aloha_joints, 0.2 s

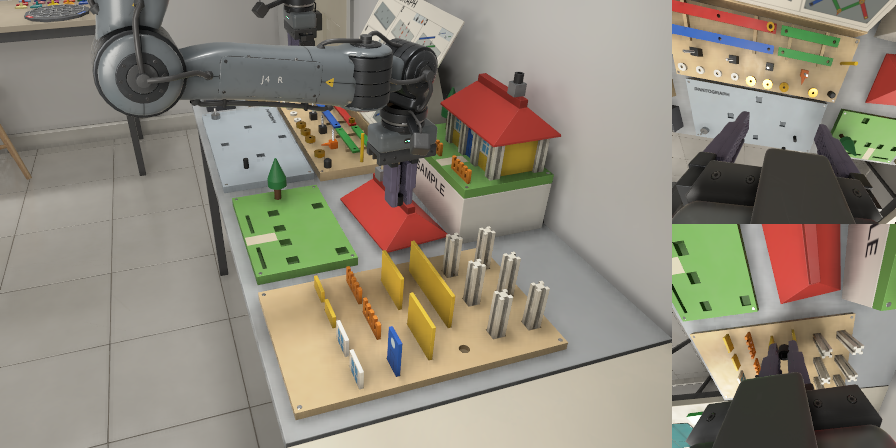R joints -16 2 -4 102 -16 -86 -73, 330 -212 137, 0 -1 -100, 100 6 0, 15. L joints -22 -1 5 117 6 -94 -11, 300 280 196, 0 0 -100, 0 -100 0, 94. Torso joints 686. Base. Camera 2 -941 611, 24 80 -55, 95 -30 -1
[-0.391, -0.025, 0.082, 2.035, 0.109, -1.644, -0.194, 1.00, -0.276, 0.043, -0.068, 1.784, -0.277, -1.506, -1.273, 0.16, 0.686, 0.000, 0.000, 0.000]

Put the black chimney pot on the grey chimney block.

[-0.391, -0.026, 0.083, 2.035, 0.109, -1.644, -0.195, 1.00, -0.204, 0.060, -0.225, 1.726, -0.227, -1.511, -1.173, 0.00, 0.686, 0.000, 0.000, 0.000]
